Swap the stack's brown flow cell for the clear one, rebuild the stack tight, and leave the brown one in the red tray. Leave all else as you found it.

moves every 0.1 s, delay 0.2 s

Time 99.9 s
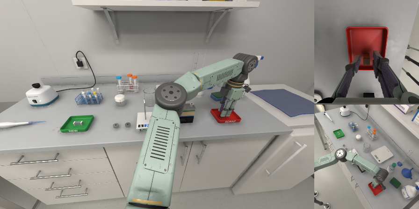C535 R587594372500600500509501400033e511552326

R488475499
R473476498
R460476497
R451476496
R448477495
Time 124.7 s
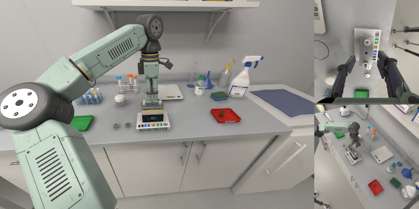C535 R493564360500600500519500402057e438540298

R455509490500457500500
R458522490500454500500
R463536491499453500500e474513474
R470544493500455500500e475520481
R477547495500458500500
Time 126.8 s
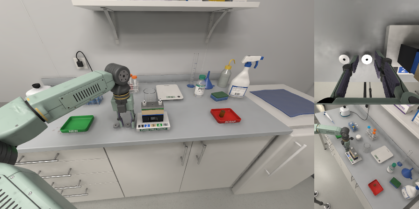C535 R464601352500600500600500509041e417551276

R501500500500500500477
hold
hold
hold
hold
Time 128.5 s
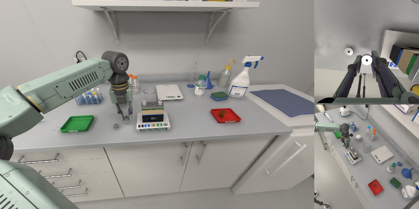C535 R464588353500600500596500526024e419545276

R526454505500461500500e522482519
R534459507500458500500e525484524
R542467509500456500500e528489530
R548482510500458500500e529492531
R552492511500459500500e530494530
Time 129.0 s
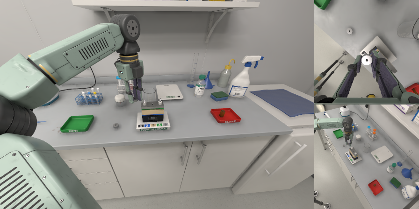C535 R480563356500600500550500587024e432535287

R548500510500461500500e527498528
R539506508500465500500e520502522
R526511505500473499500e511503513
R513512503500483499500
R504508501500492499500
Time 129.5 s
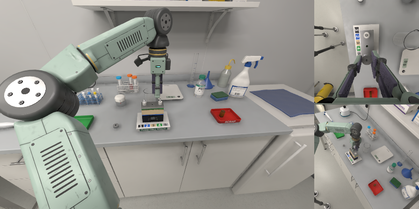C535 R502563361499600500487500599024e444534300

hold
hold
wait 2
R500501500
R500502500
R500504500
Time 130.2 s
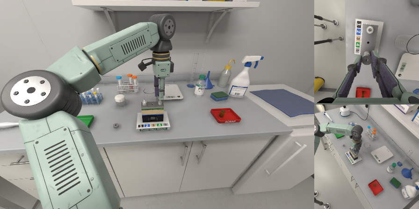C535 R503565361500600500480500598024e444534300

R500505500
R500505500
R499504500
R499504500
R500505500
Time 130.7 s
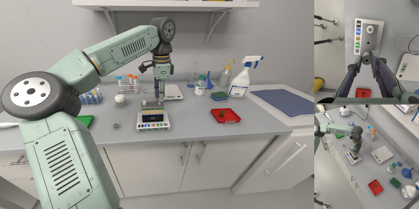C535 R503567361500600500480500598024e444535300

R500505500
R500504500
R500503500
hold
R500500500
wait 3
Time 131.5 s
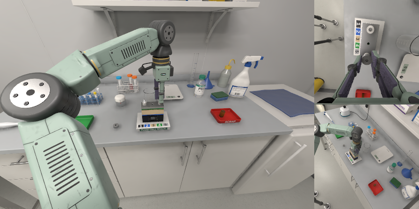C535 R503569361500600500480500598024e443535300

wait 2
R500500500500509500500
R500500500500521500500
R500500500500536500500
R500500500500549500500
R500500500500555500500
R500500500500556500500e499520513
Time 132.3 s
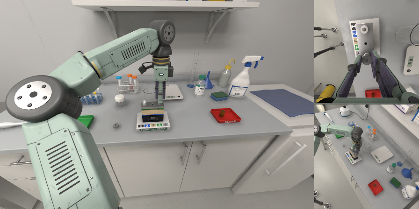C535 R503569361500600500509500600024e442538302

R500500500500556500500
R500501500500557500500e500507504
R500501500500556499500e499501499
R500501500500555500500e499498498
R500501500500557500500e499501500
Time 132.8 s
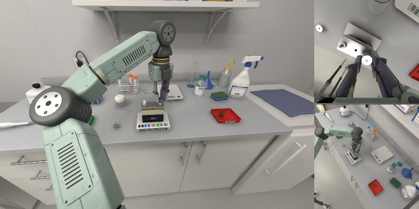C535 R503569361499600500589501545024e442546307

R500501500500557500500e500498499
R500501500499556500500e500501500
R500501500499556500500e500500500
R500501499500556500500e500501501
R500501499500555500500e499499499
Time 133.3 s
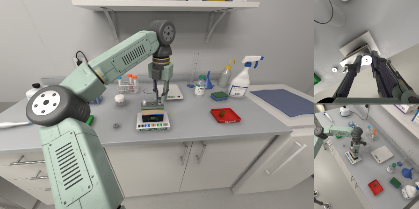C535 R503569361500600500586500448024e442545306

R500501499499557500500e500501501
R500501499499557500500e500499499
R500501499500557500500e500502501
R500501499500556500500e500500500
R500501499500557500500
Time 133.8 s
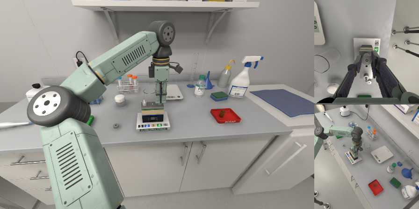C535 R503569361500600500500500400024e442545306

R500501499500556500500e500500500
R499501500500557501500e500501501
R499501500500557500500e500497498
R499501500499557500500
R499501500500555500500e500498499
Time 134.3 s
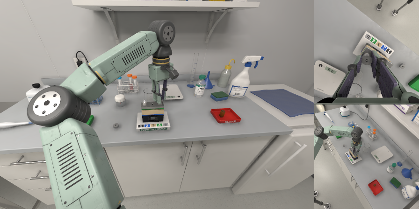C535 R503569361500600500410500456024e442546307

R499501500500556500500
R499501500500552501500e500507504
R499501500500535500500
R499501500500514500500
hold
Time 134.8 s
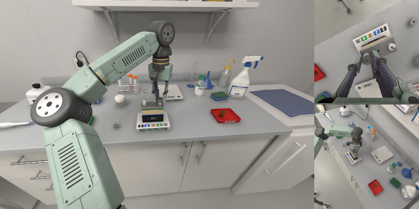C535 R503569361500600500409500542024e442548308

hold
R500500500500500500500
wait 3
R500501500500497500510
R499501500500492500509
R499501500500475500500
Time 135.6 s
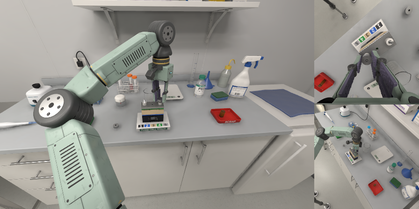C535 R503569361500600500415500553024e442548308

R500500500500457500500
R500499500500448500500
R500500500500445500500
R500500501500444500500
R500500500500446500500
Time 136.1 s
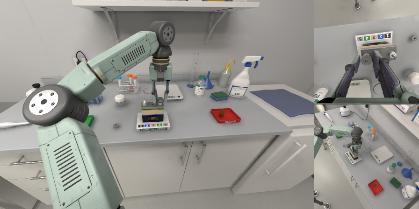C535 R503569361500600500400500492033e442544305

R500499500500446500500e501489493
R500500500500445500500
R500500500500446500500e500499499
R500500500500446500500e500502501
R500500501500446500500e500503502
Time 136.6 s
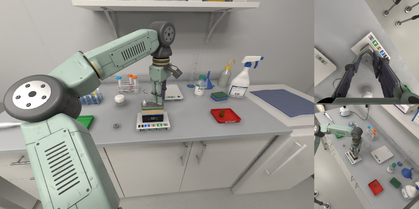C535 R503569361500600500461500408033e442537301

R500500500500445500500e500498499
R500500500500446500500e499500499
R500500500500445500500e499502501
R500500500500446500500e500501500
R500500500500445500500e500500500
